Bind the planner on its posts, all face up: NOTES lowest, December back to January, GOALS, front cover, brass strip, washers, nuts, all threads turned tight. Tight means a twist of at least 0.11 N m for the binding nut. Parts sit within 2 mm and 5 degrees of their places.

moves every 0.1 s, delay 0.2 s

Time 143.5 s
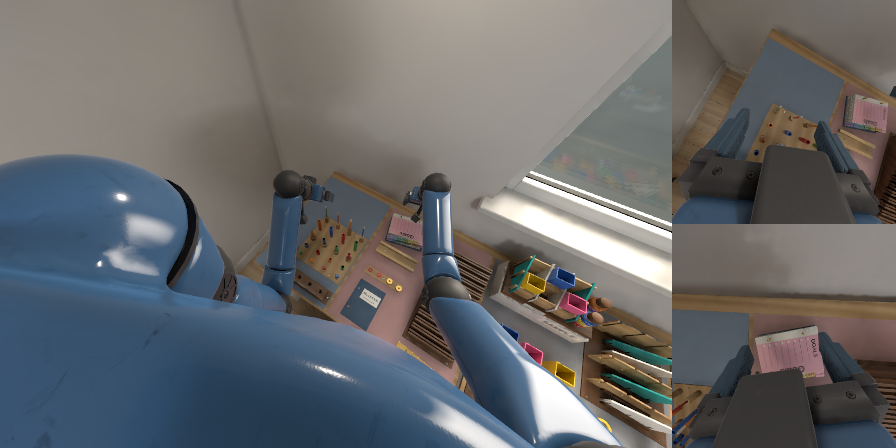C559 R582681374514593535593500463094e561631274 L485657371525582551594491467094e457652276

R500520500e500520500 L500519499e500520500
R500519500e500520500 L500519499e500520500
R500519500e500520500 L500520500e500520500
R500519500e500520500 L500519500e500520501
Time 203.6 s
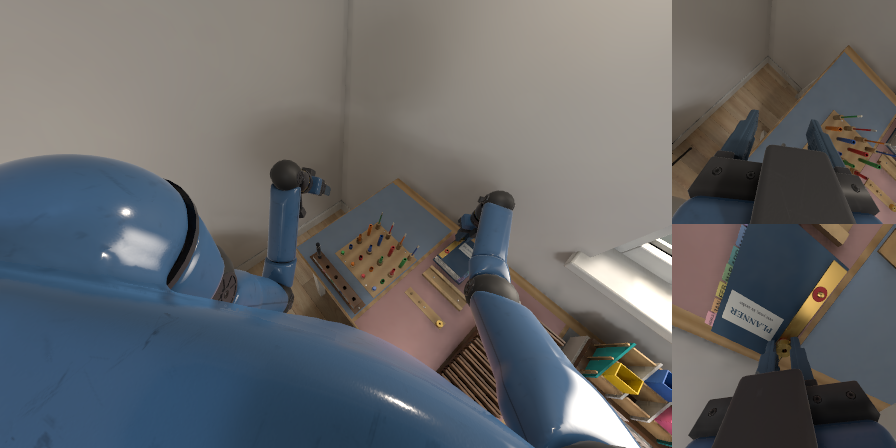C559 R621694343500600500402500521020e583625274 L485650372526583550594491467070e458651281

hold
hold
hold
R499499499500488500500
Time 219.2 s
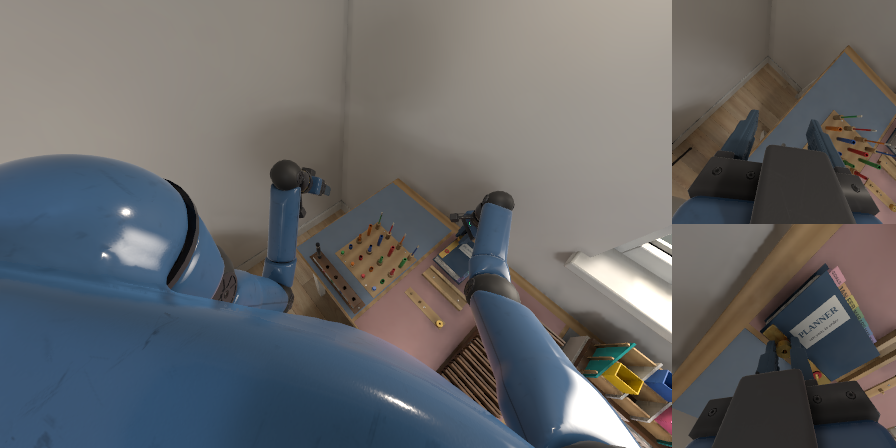C559 R621694343500600500486500401020e583625273 L485650372526583550594491467070e458651281

R500500500500555500500
R500500500500555500500
R500500500500555500500
R500500500500555500500
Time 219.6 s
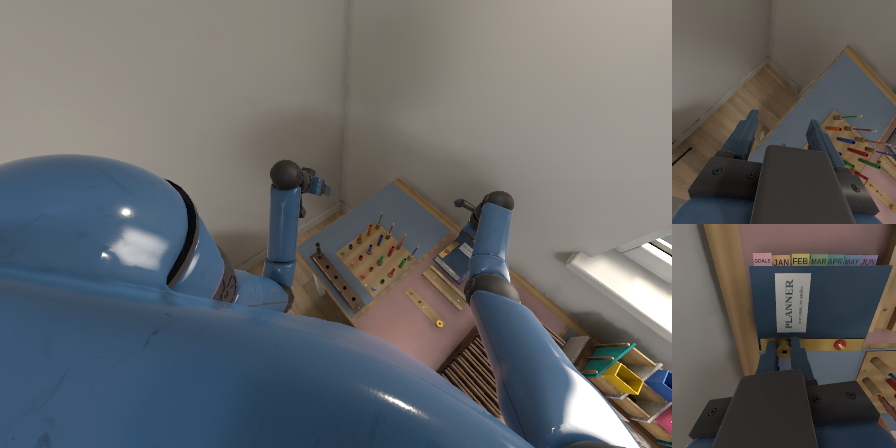C559 R621694343500600500417500444020e583625273 L485650372526583550594491467070e458651281

R500500500500551500500
R500500500500532500500
hold
hold
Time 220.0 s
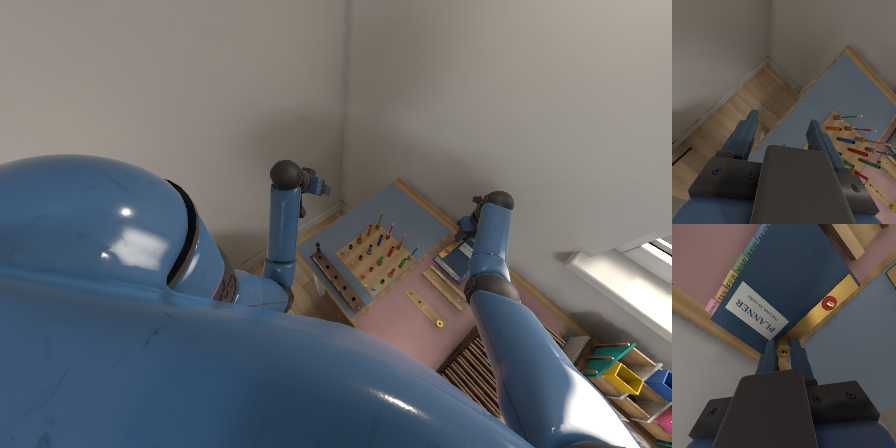C559 R621694343500600500401500517020e583625274 L485650372526583550594491467070e458651281

hold
R500499500500500500510
hold
hold
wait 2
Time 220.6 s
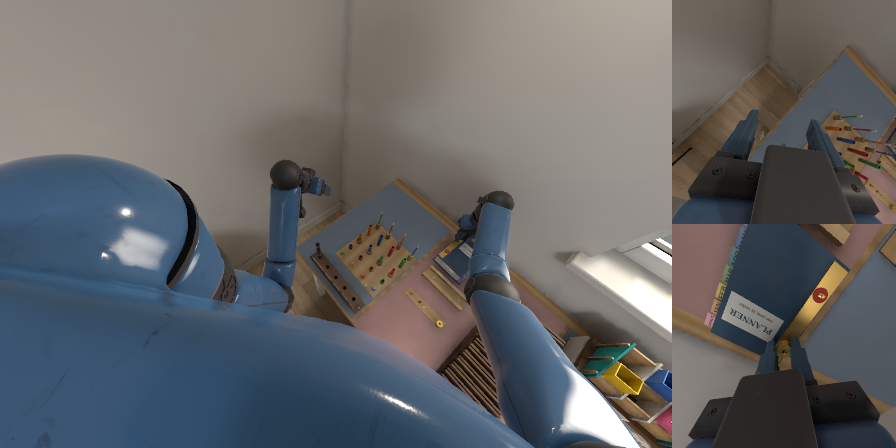C559 R621694343500600500402500521023e583625273 L485650372526583550594491467070e458651281

hold
R500500500500488500500
R500500500500466500500
R500500500500450500500
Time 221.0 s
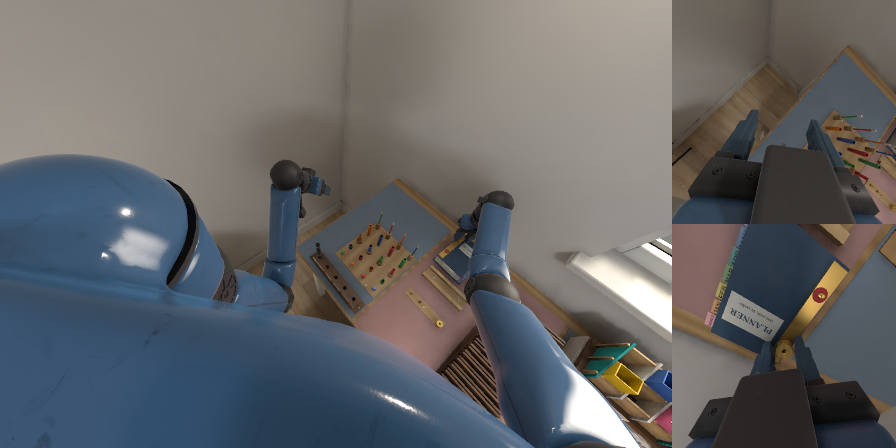C559 R621694343500600500401500514030e583625274 L485650372526583550594491467070e458651281

R500500500500446500500
R500500499500445500500
R500499499500445500500
R500500500500445500500
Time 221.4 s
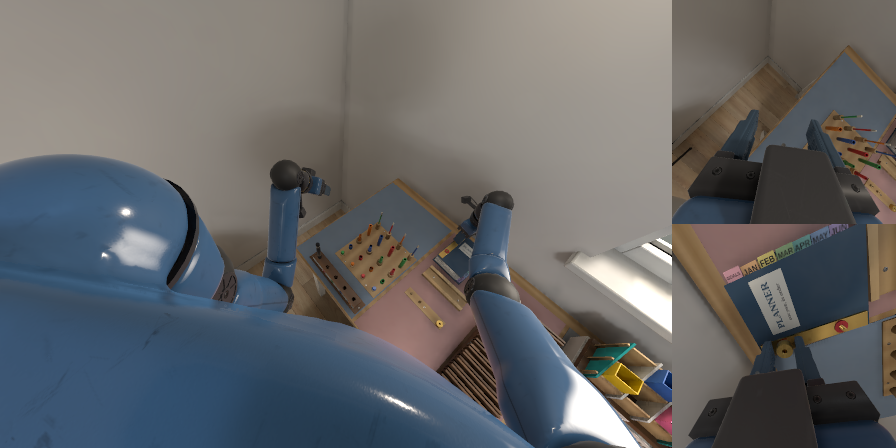C559 R621694343500600500421500439030e583625273 L485650372526583550594491467070e458651281

R500500500500445500500
R500499500500445500500
R500499500500445500500
R500500500500445500500
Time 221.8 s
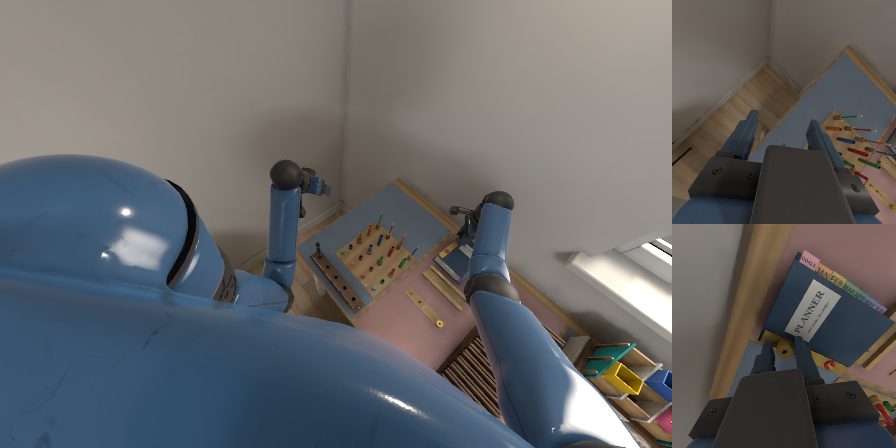C559 R621694343500600500492500400030e583625273 L485650372526583550594491467070e458651281

R500500500500445500500
R500500500500446500500
R500499500500445500500
R500499499500445500500
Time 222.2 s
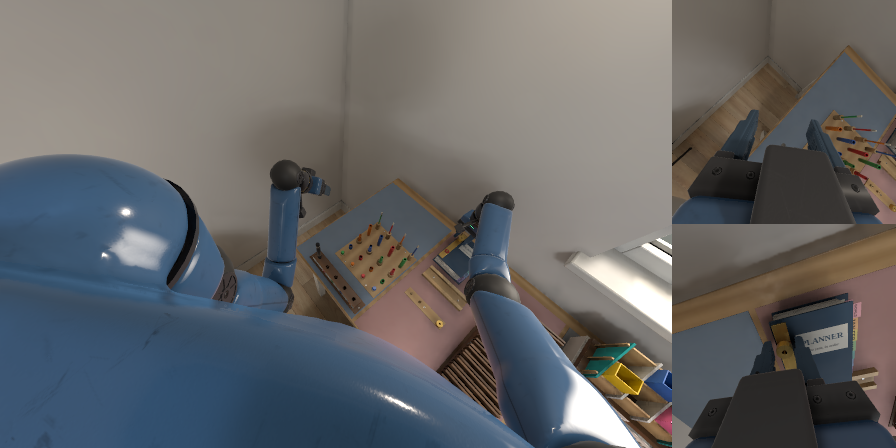C559 R621694343500600500568500427030e583625273 L485650372526583550594491467070e458651281

R500500499500445500500
R500500500500445499500
R500499500500445499500
R499500500500445500500
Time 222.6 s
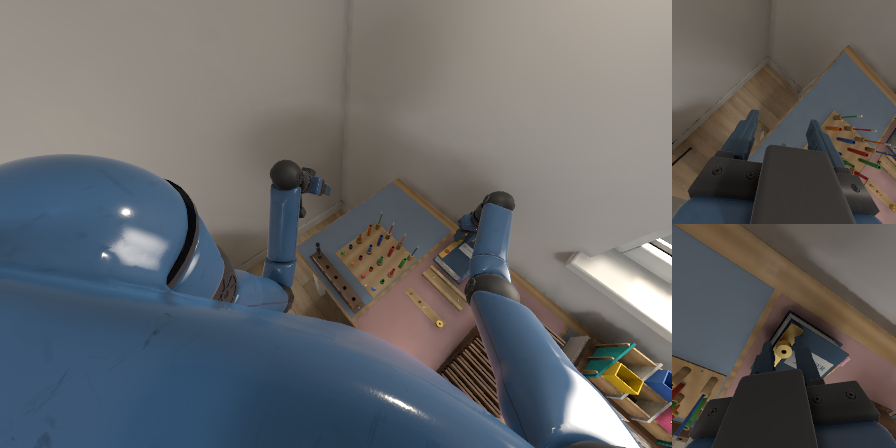C559 R621694343500600500599500512030e583625273 L485650372526583550594491467070e458651281

R500500500500445500500
R500499500500458500480
R500499500500480500500
hold
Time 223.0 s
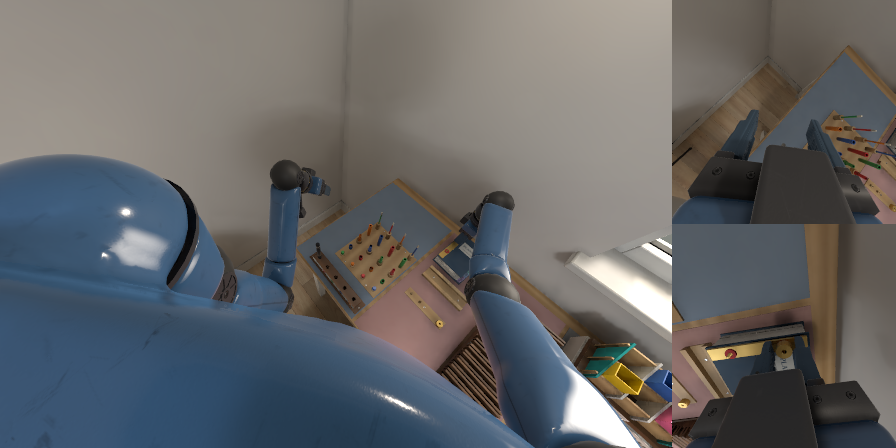C559 R621694343500600500571500570030e583625273 L485650372526583550594491467070e458651281

hold
hold
hold
hold
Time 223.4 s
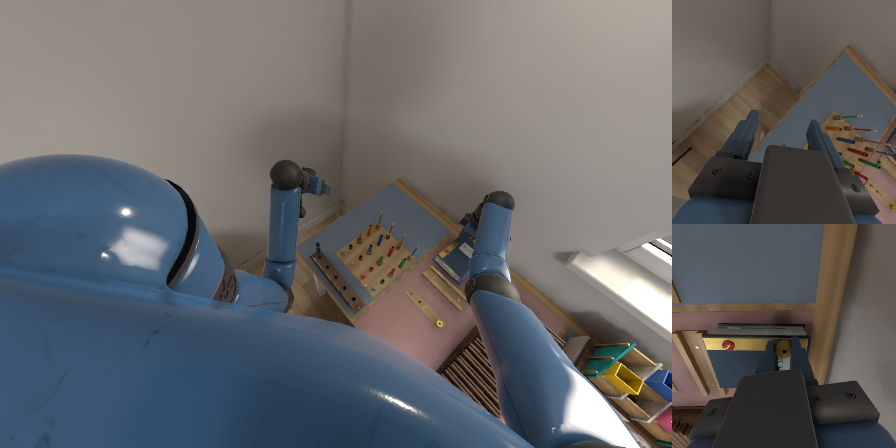C559 R621694343500600500568500573021e583625273 L485650372526583550594491467070e458651281

hold
R500500500500512500500
R500500500500534500500
R500500500500550500500
R500500500500554500500
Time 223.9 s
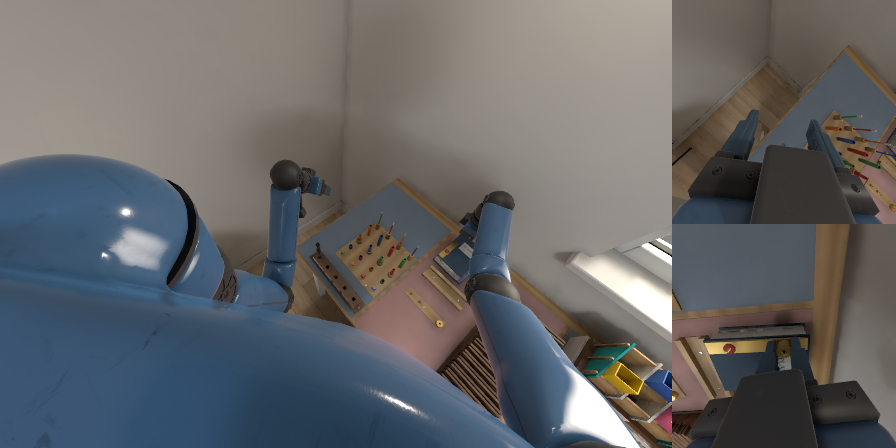C559 R621694343500600500584500555021e583625273 L485650372526583550594491467070e458651281

R500500500500555500500
R500500500500555500500
R500500500500555500500
R500500500500555500500
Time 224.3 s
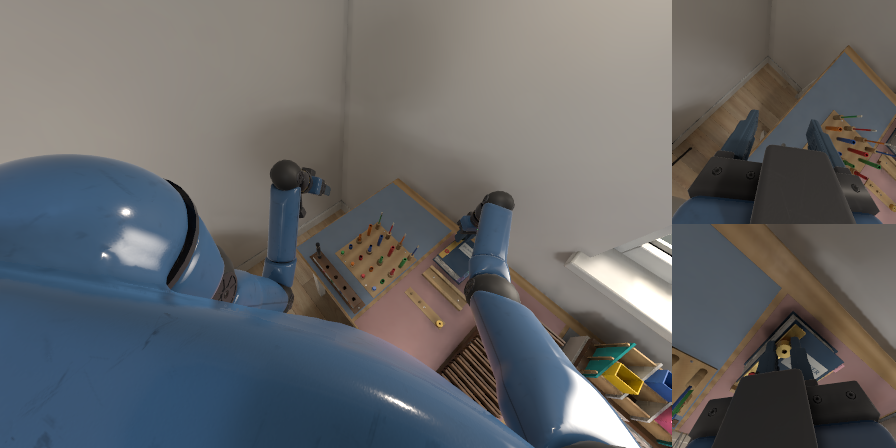C559 R621694343500600500597500475021e583625273 L485650372526583550594491467070e458651281

R500500500500555500500
R500500500500555500500
R500500500500555500500
R500500500500555500500
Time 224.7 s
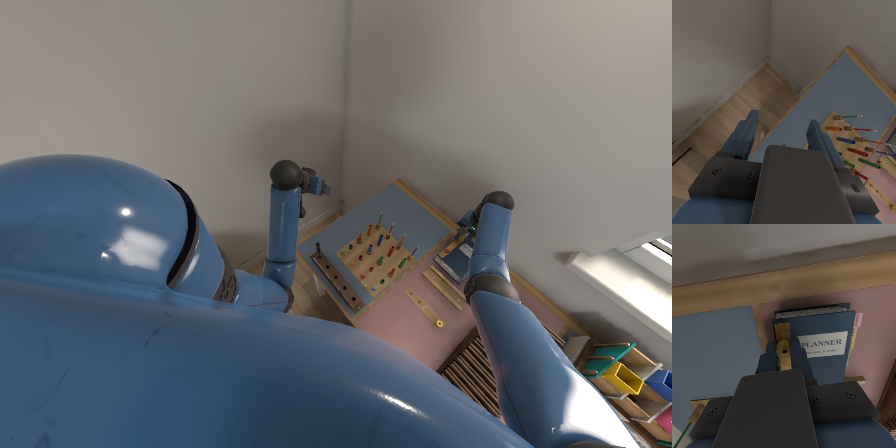C559 R621694343500600500547500412021e583625273 L485650372526583550594491467070e458651281

R500500500500555500500
R500500500500555500500
R500500500500555500500
R500500500501555500500
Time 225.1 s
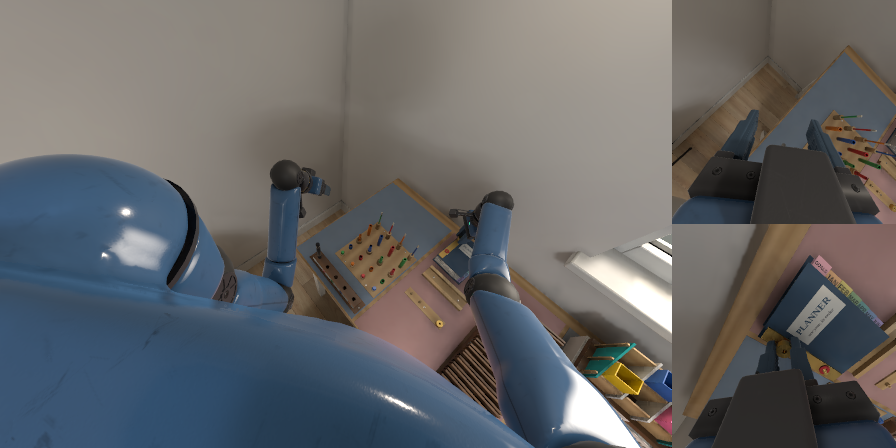C559 R621694343500600500456500410021e583625274 L485650372526583550594491467070e458651281

R500500500501555500500
R500500500500555500500
R500500500500555500500
R500500500500555500500
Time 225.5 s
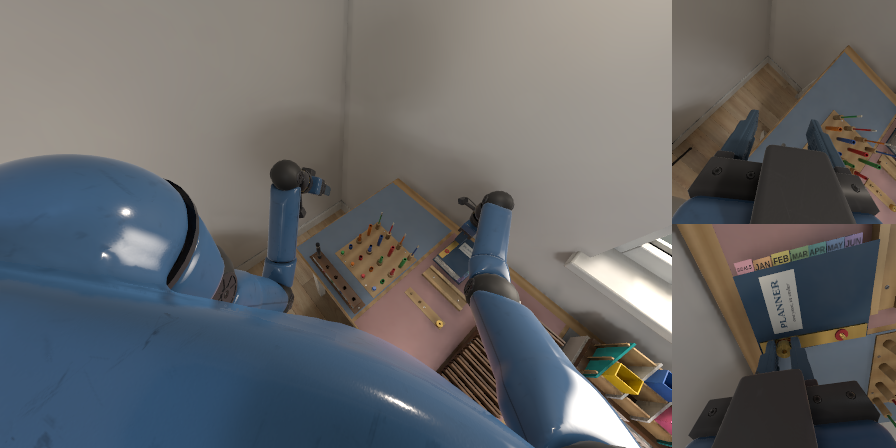C559 R621694343500600500407500462021e583625274 L485650372526583550594491467070e458651281

R500500500500543500500
R500500500500520500500
hold
hold
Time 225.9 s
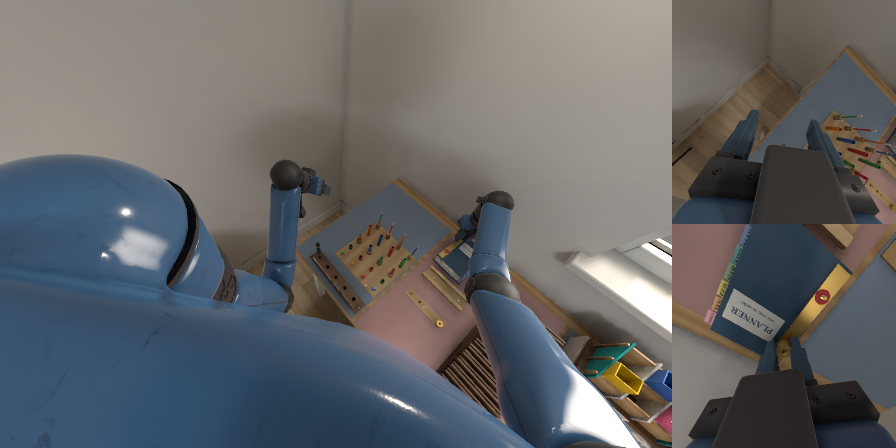C559 R621694343500600500402500521021e583625274 L485650372526583550594491467070e458651281

R500500500500500500510
hold
hold
hold
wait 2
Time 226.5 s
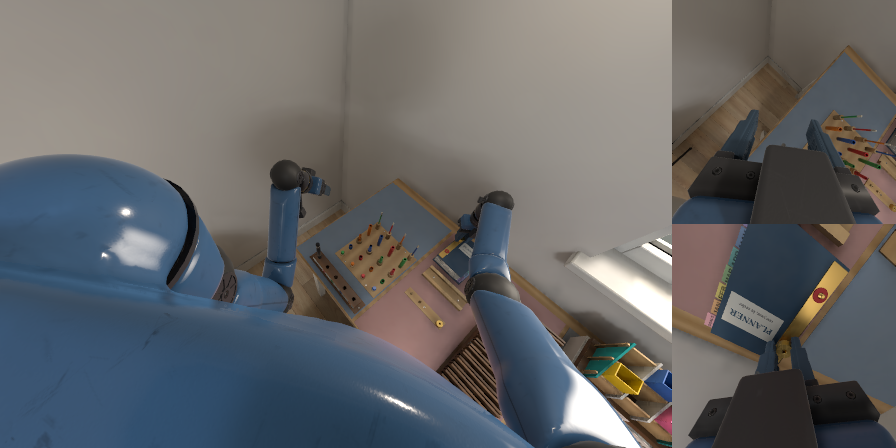C559 R621694343500600500402500521031e583625274 L485650372526583550594491467070e458651281

R500499500501496500500
R500499500501477500500
R500500499500456500500
R500500500500447500500
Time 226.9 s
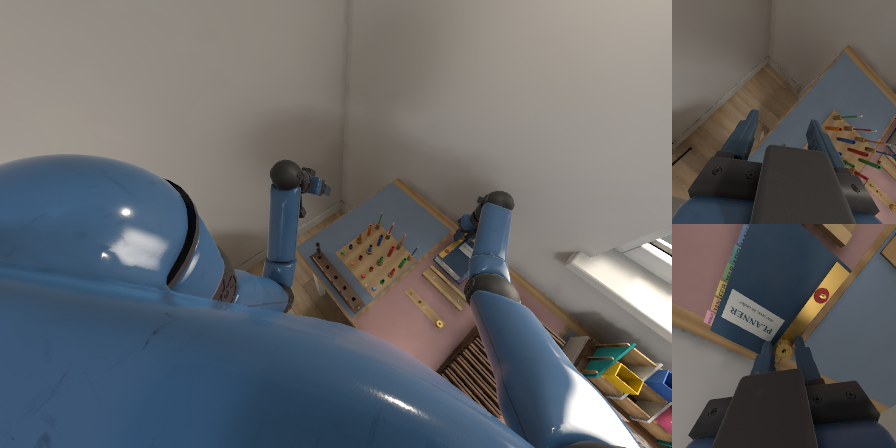C559 R621694343500600500400500497031e583625273 L485650372526583550594491467070e458651281

R500500500500445500500
R500500500500445500500
R500499500500445500500
R500499500500446500500
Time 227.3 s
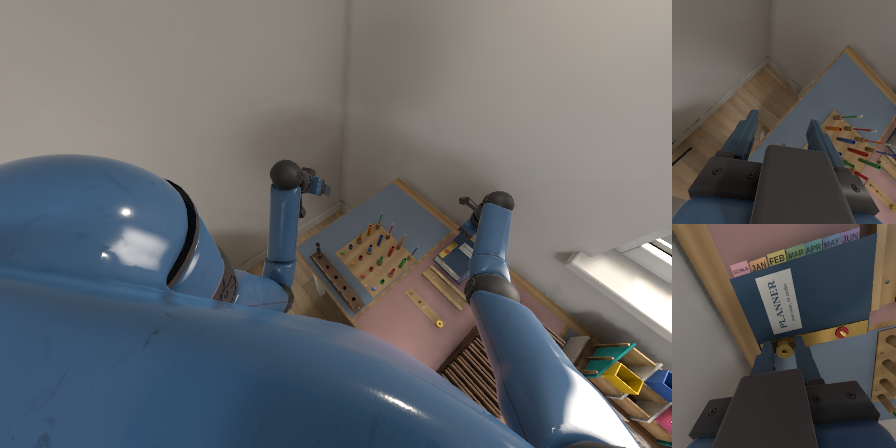C559 R621695343500600500428500431031e583625273 L485650372526583550594491467070e458651281

R500500500500445500500
R500500500500445500500
R500499500500445500500
R500500499500445500500
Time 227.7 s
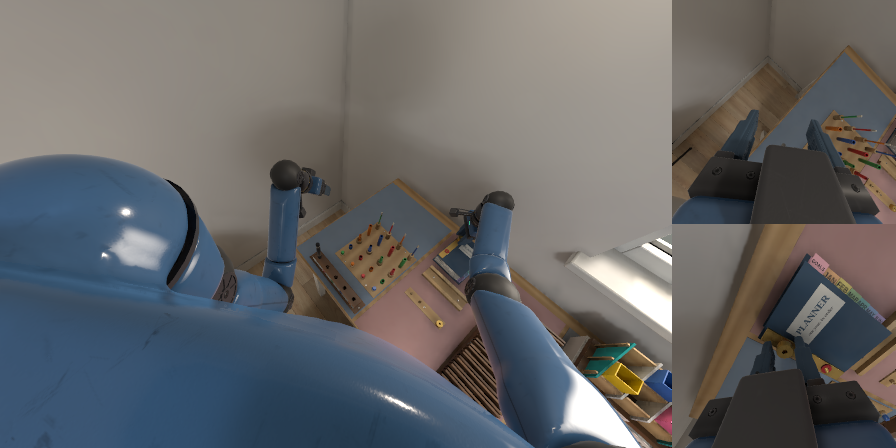C559 R621695343500600500502500400031e583625274 L485650372526583550594491467070e458651281

R500500499500446500500
R500500500500446500500
R500499500500445500500
R500499500500445500500
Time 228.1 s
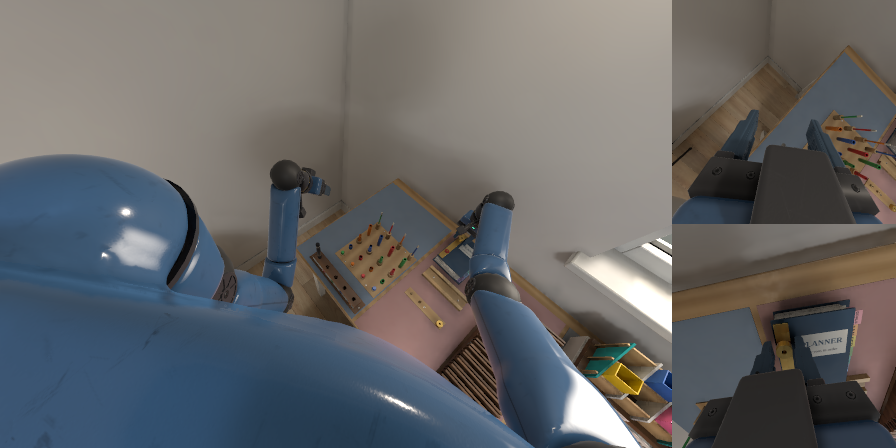C559 R621695343500600500575500434031e583624274 L485650372526583550594491467070e458651281

R500500500500445500500
R500500500500445500500
R499500499501445500500
R499500499501445500500
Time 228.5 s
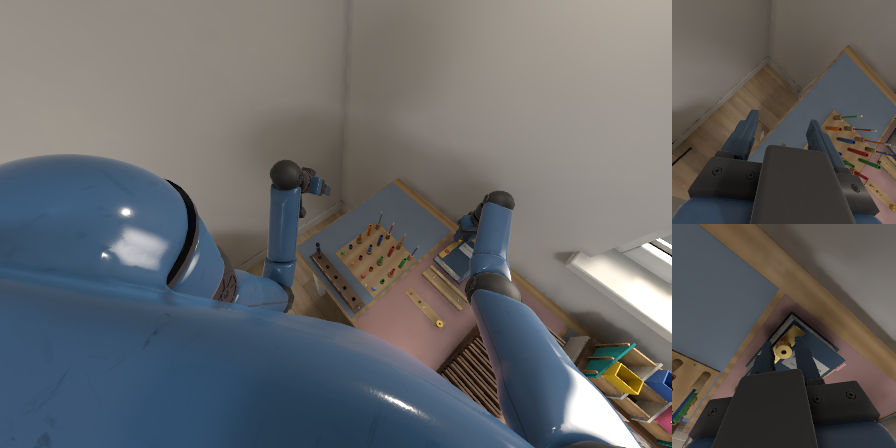C559 R621695343500600500599500512031e583624274 L485650372526583550594491467070e458651281

R500500500500449499480
R501499501500468499500
R500499500
hold
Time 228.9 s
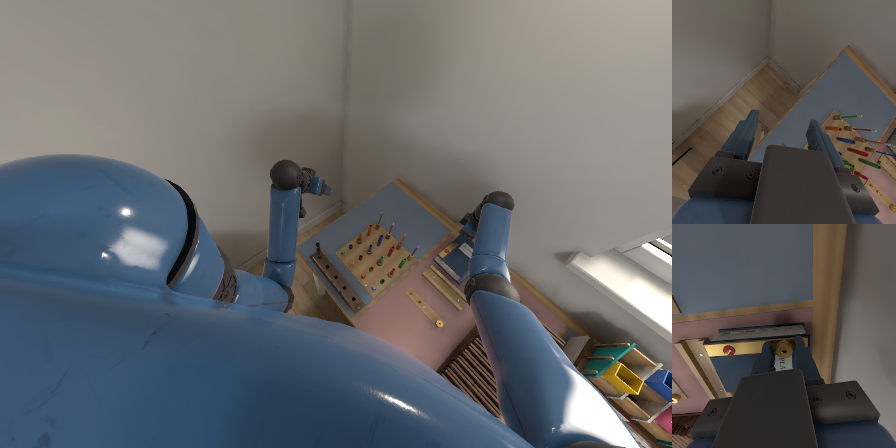C559 R621695343500600500569500572030e583625274 L485650372526583550594491467070e458651281

R500500500500500500500
hold
R500500500500504500500
R500500500500522500500
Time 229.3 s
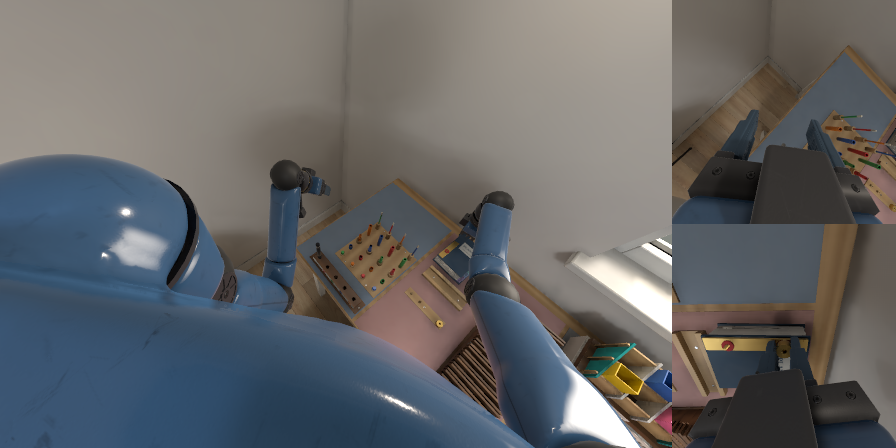C559 R621695343500600500568500573020e583625274 L485650372526583550594491467070e458651281

R500500500500542500500
R500500500500551500500
R500500500500552500500
R500500500500553500500
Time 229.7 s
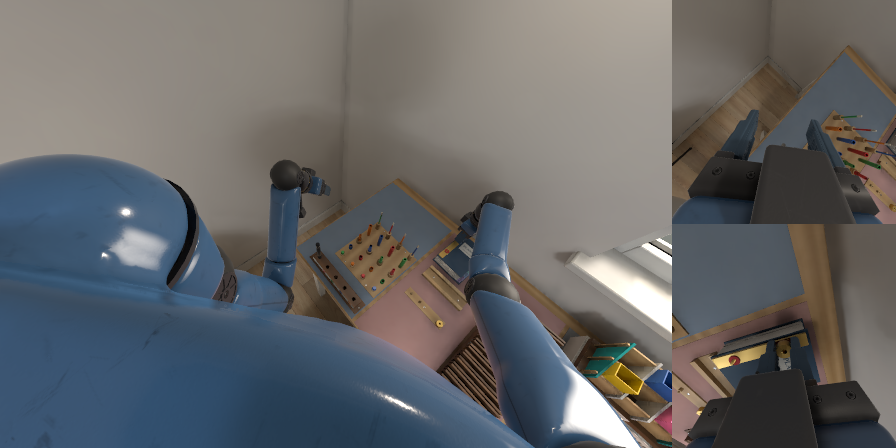C559 R621695343500600500596500529020e583625274 L485650372526583550594491467070e458651281

R500500500500553500500
R500500500500553500500
R500500500500553500500
R500500500500553500500
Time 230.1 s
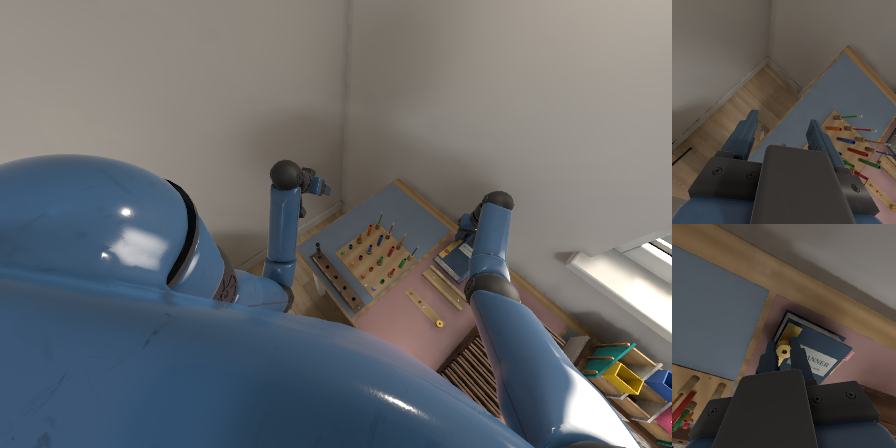C559 R621695343500600500587500451020e583625274 L485650372526583550594491467070e458651281

R500500500501552500500
R500500500501552500500
R500500500500553500500
R500500500500553500500
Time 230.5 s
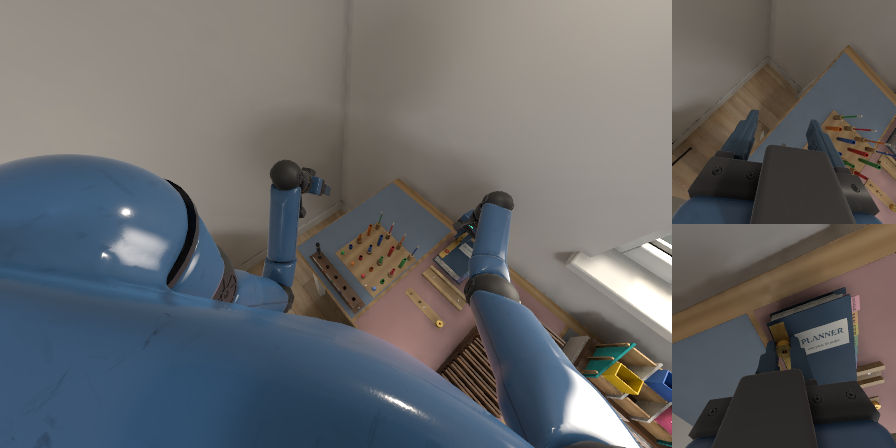C559 R621695343500600500516500401020e583625273 L485650372526583550594491467070e458651281

R500500500500553500500
R500500500500553500500
R500500500501551500500
R500500500501545500500
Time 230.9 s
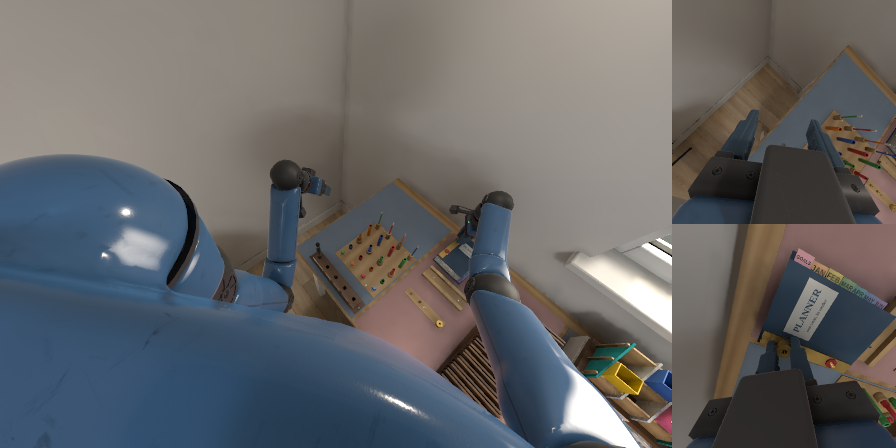C559 R621695343500600500449500414020e583625274 L485650372526583550594491467070e458651281

R500500500500538500500
R500499500500532500500
R500499500500529500500
R500499500500527500500
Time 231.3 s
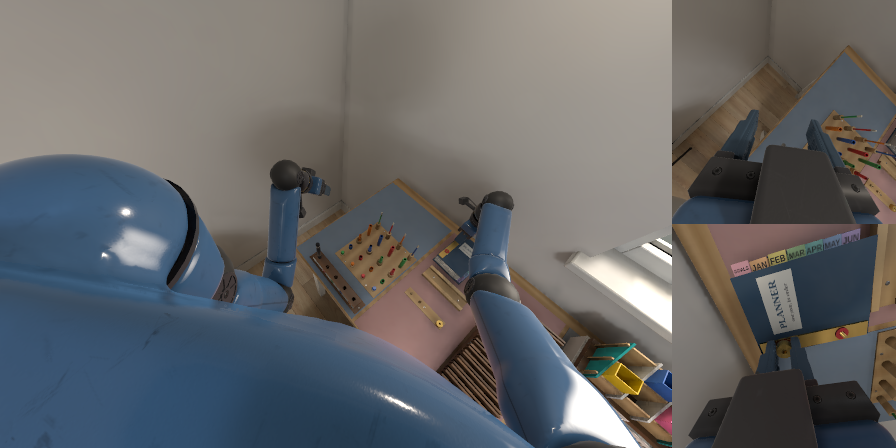C559 R621695343500600500410500457021e583625273 L485650372526583550594491467070e458651281

R500500500500525500500
R500500500500523500500
R500500499500520500500
R500500499500512500500
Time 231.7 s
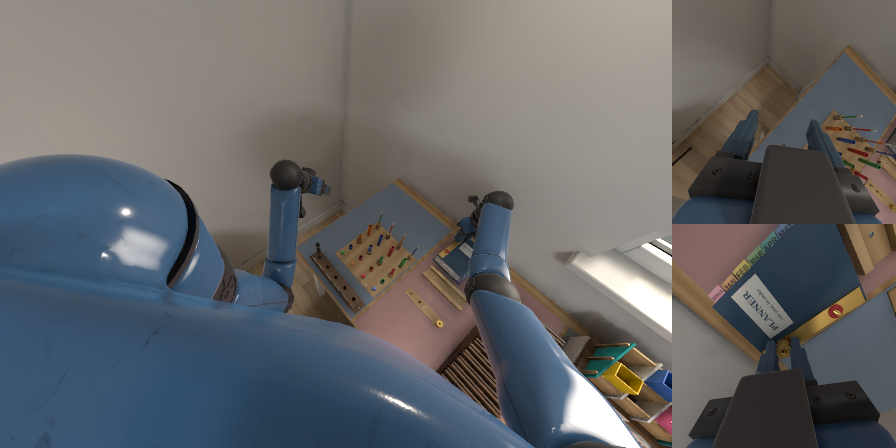C559 R621695343500600500400500493020e583625274 L485650372526583550594491467070e458651281

R500500500500505500500
hold
hold
R500500500500501500514
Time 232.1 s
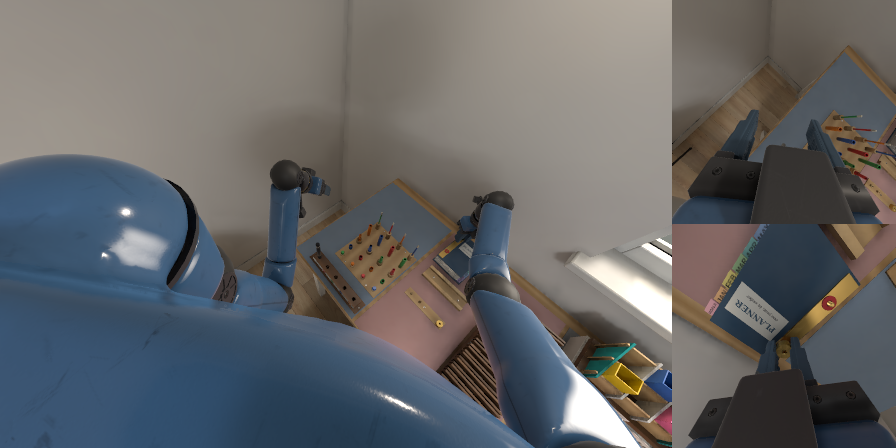C559 R621695343500600500400500503020e583625274 L485650372526583550594491467070e458651281

hold
hold
hold
hold
R500499500
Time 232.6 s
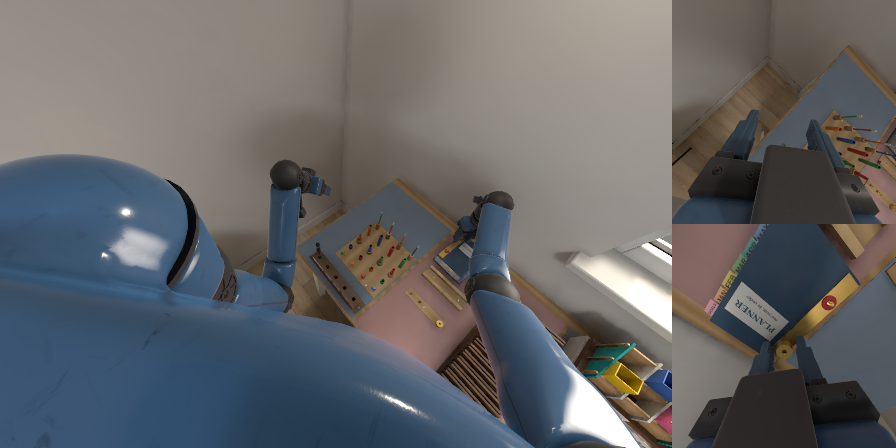C559 R621695343500600500400500504034e583625274 L485650372526583550594491467070e458651281

R500497500
R500493500
R500489499
R500484499
R498482496500496500497
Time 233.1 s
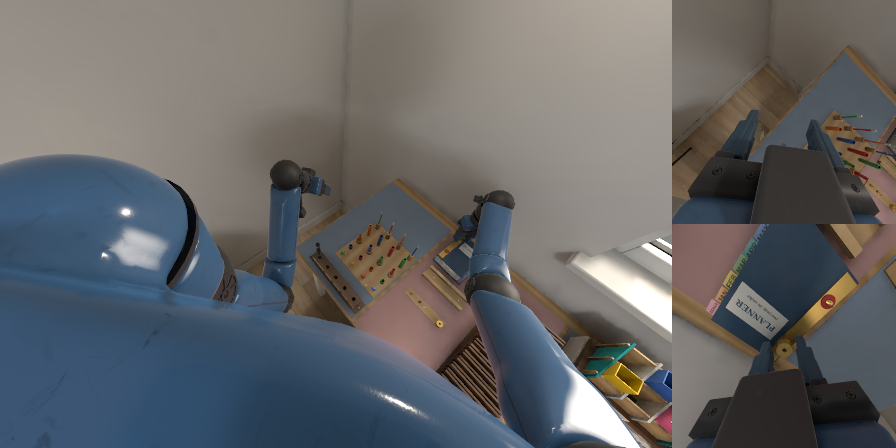C559 R621693343500600500400500504034e582625273 L485650372526583550594491467070e458651281

R495485490500490500500
R492490482499483500500
R490494476499478501500
R487498471499473501500
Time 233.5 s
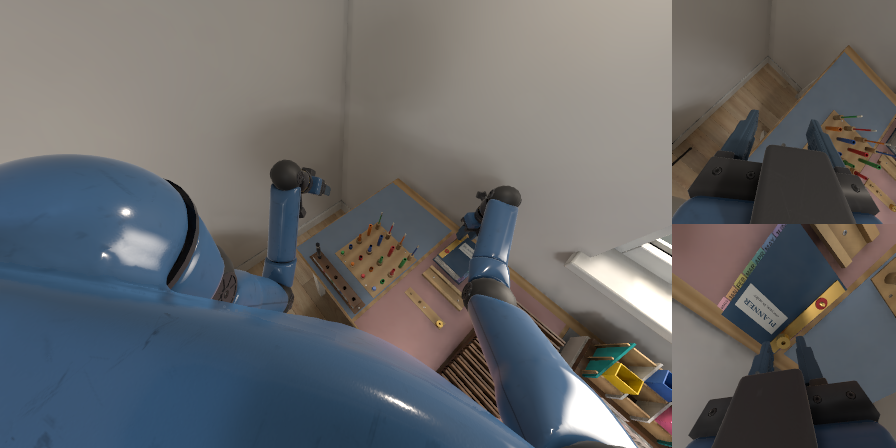C559 R619686340500600500400500494034e580630269 L485650372526583550594491467070e458651281

R485501467499470500500
R484504463499467500500
R483505461500465501500
R482507459500464501500
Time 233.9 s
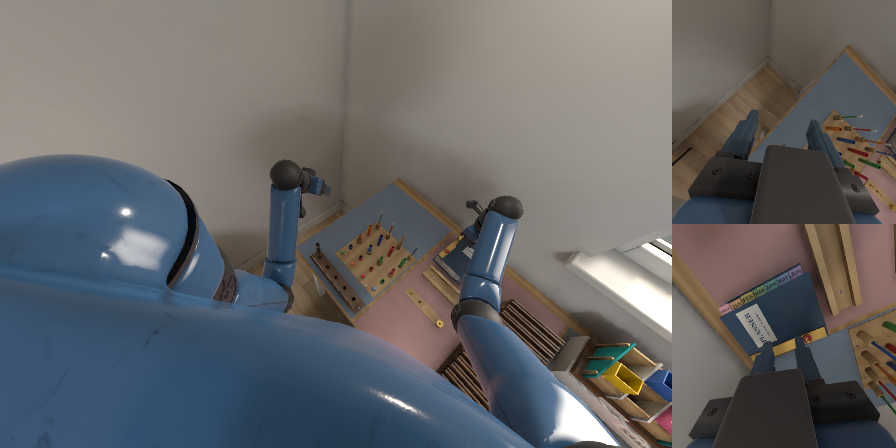C559 R613685327500600499412500453031e574640256 L485650372526583550594491467070e458651281

R482508458500463500500
R481508457500463500500
R481509457500463500500
R481510457501463500500
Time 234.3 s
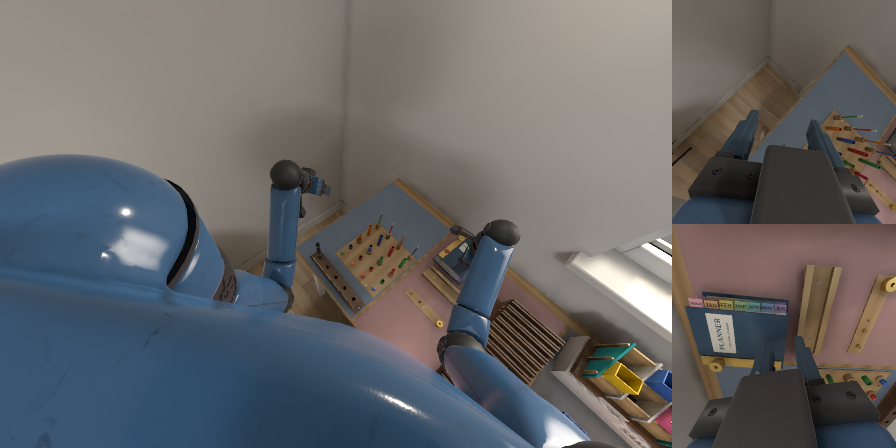C559 R605688309500600500450500413031e565649239 L485650372526583550594491467070e458651281

R481510458500464500500
R481510459500465500500
R482511461500466500500
R483511464499469500500
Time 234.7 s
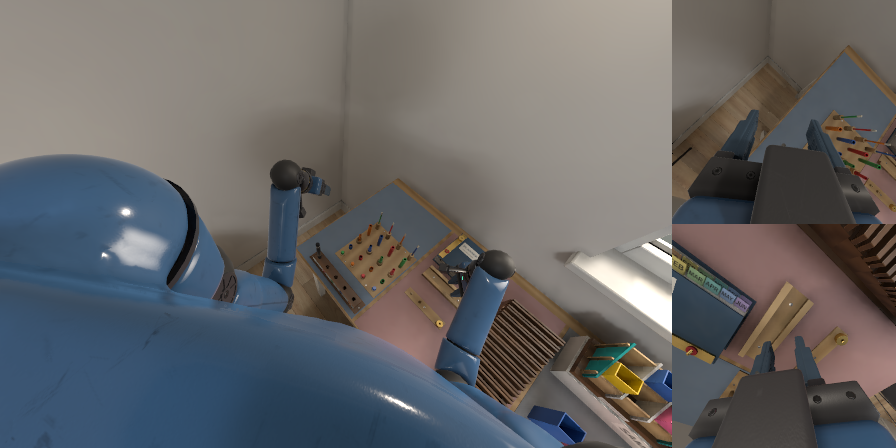C559 R596693290500600501503501400031e554653221 L485650372526583550594491467070e458651281

R485510467499472500500
R487510472499476500500
R489510477499480500500
R493509485499487500500
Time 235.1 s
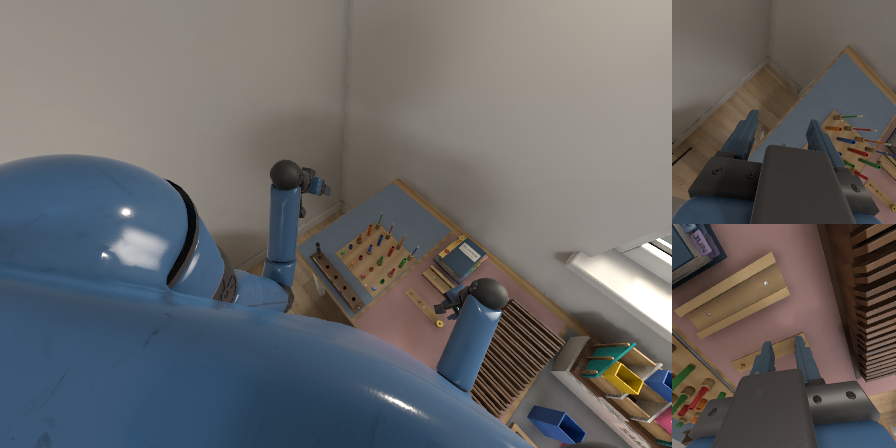C559 R588697275500600501547501412031e545652207 L485650372526583550594491467070e458651281

R497507494500495500500
R499505499500499500500
R500503500
hold
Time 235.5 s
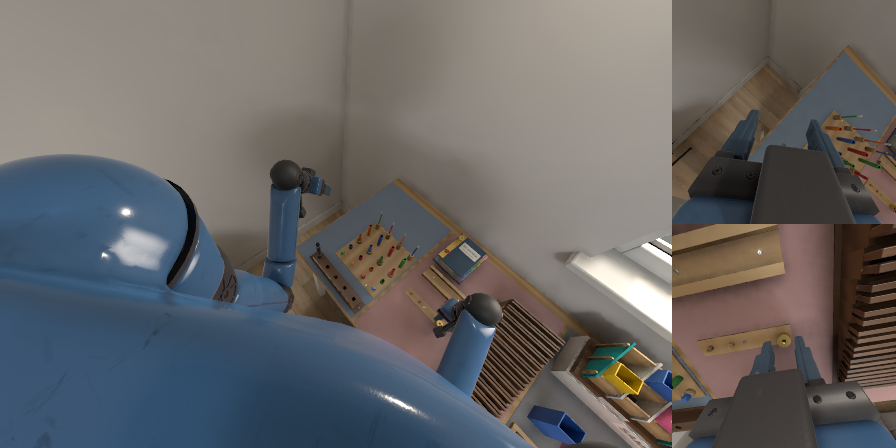C559 R586701270500600500560500420031e543652203 L485650372526583550594491467070e458651281

hold
hold
R500504500
R499508500
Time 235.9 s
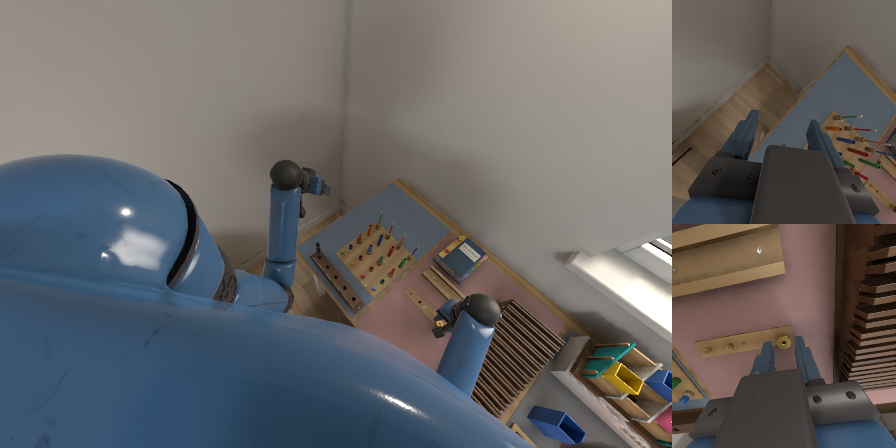C559 R586701270500600500560500420031e543652203 L485650372526583550594491467070e458651281

R499512500
R500513499
R500509499
R500504500500500500479
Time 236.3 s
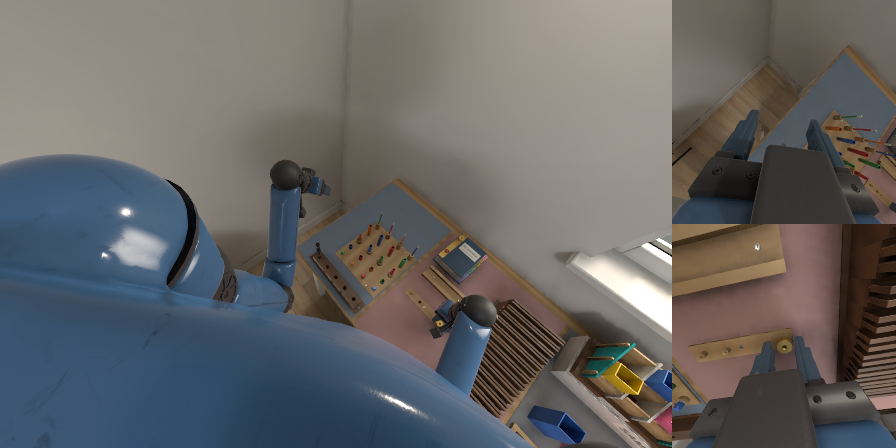C559 R586706270500600500560500420031e542652203 L485650372526583550594491467070e458651281

hold
R500500500
hold
hold
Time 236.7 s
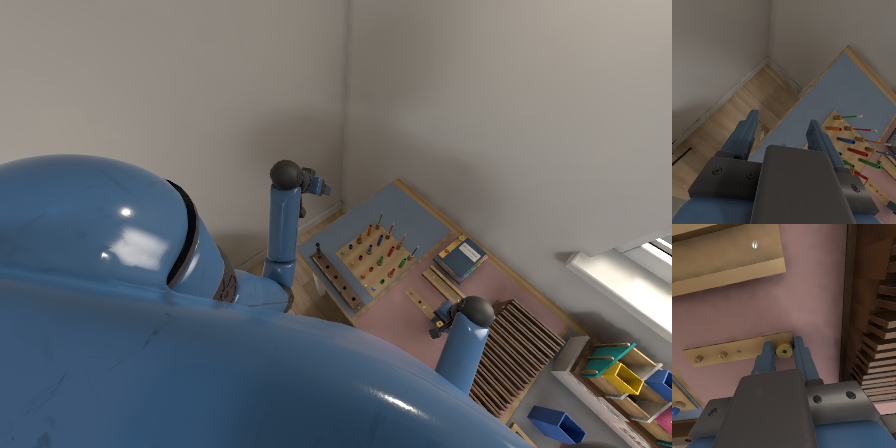C559 R586707270500600500560500420021e542652203 L485650372526583550594491467070e458651281

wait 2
R500497500
R500493500
R500488500
R500484501500499500500
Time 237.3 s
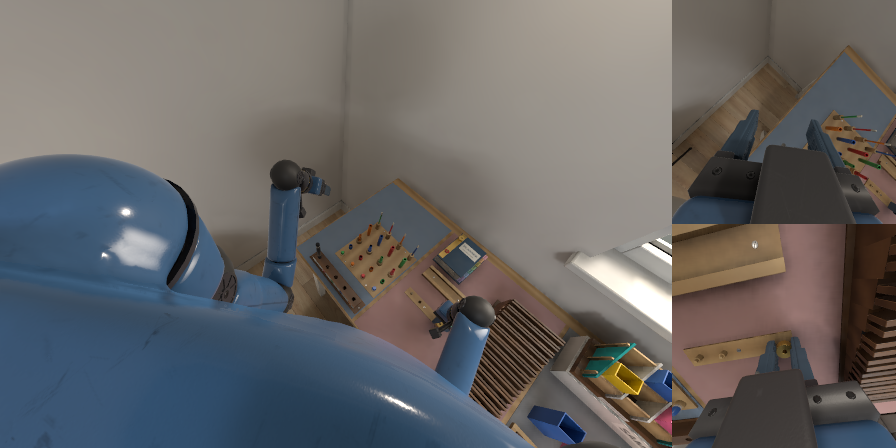C559 R586706270500600500560500420021e542652202 L485650372526583550594491467070e458651281

R501484505500493500500
R502486509500485500500
R504488514500479500500
R505490518500474499500
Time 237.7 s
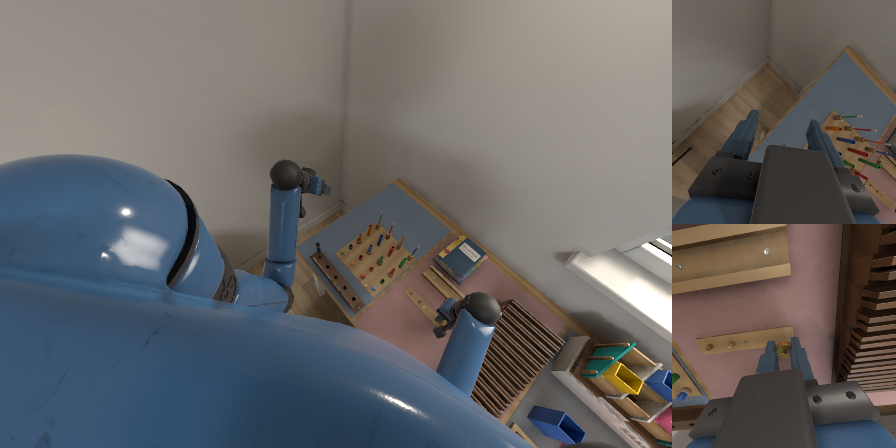C559 R586699272500600500569500428021e544652205 L485650372526583550594491467070e458651281

R505491520500470499500
R506491521500467500500
R506491523500464500500
R507492525500462500500
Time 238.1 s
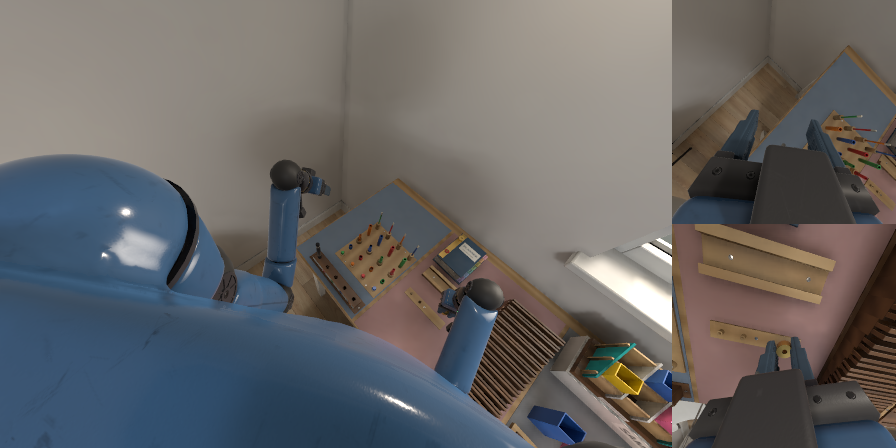C559 R589695280501600500594499465021e549653212 L485650372526583550594491467070e458651281

R507493525500461500500
R508493526500461500500
R508493527501460500500
R508493527501459500500
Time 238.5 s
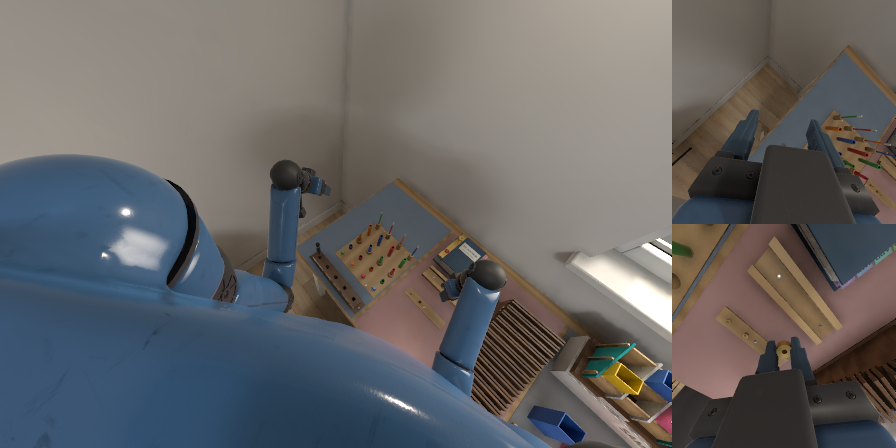C559 R592692291500600500597500523021e555653223 L485650372526583550594491467070e458651281

R508493527500458500500
R508493526500458499500
R508494526500459499500
R508494527500459500500
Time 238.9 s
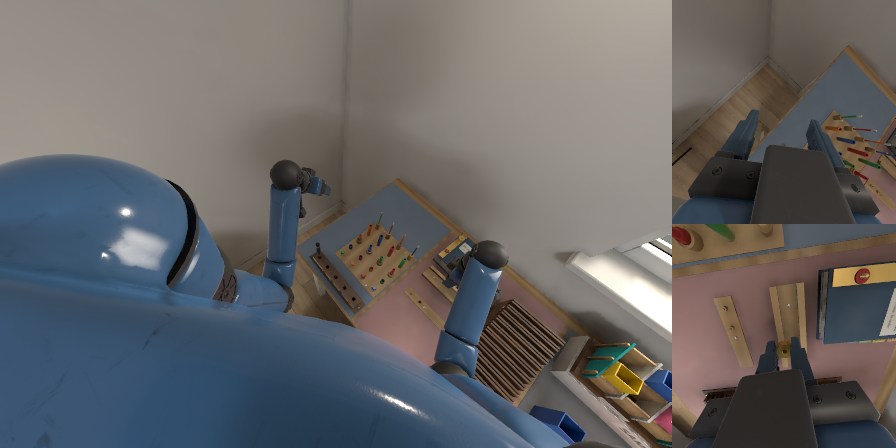C559 R596689303500600501565500576021e560651234 L485650372526583550594491467070e458651281

R508494526500459500500
R508495525500460500500
R507495525501461500500
R507495524501462500500
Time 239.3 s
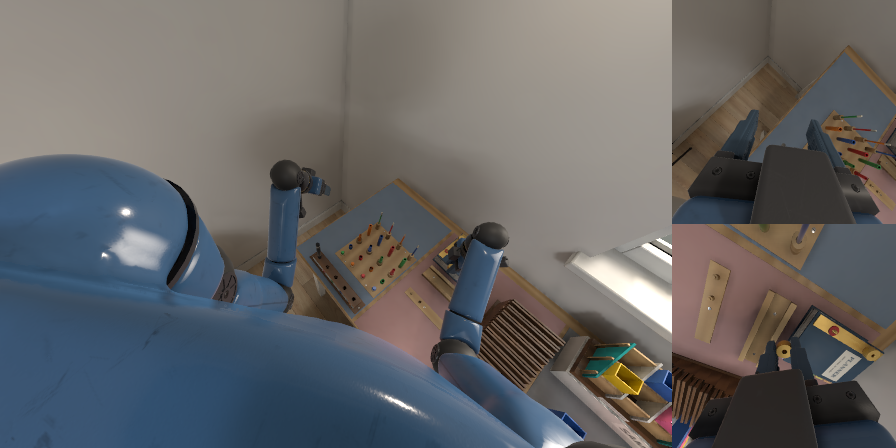C559 R600687316499600500501500600021e566647245 L485650372525583550594491467070e458651281

R507497522500464500500
R506498521500466500500
R505499519501469499500
R504501516501472499500
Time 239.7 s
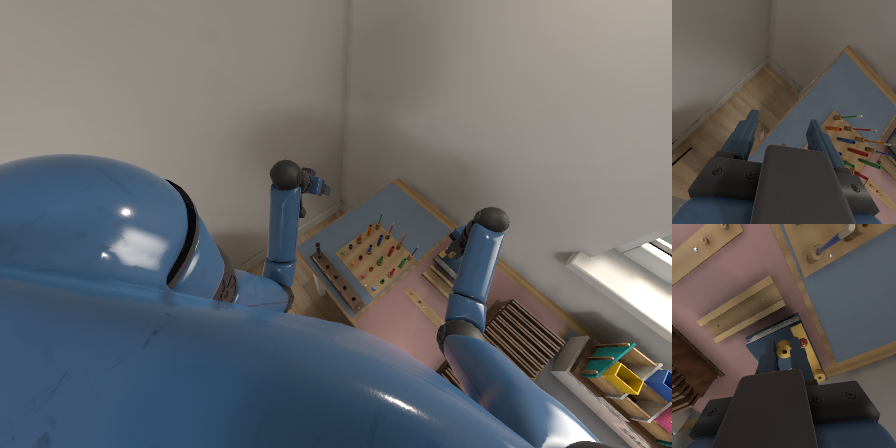C559 R603686325499600500455500589021e570642254 L485650372526583550594491467070e458651281

R503503513500477500500
R502505510500483500500
R501507505501490500500
R500508501
